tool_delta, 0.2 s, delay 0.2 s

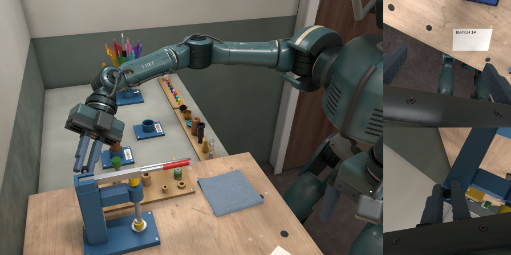R -210 459 516, -12 48 -87, 75 61 24, 13. L 252 410 310, 0 100 0, -55 0 83, 110. Base. Camera 1440, 1 57 82, 100 -1 0

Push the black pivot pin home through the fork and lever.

R495501508500500500494 L500500500500500500500 B500500500
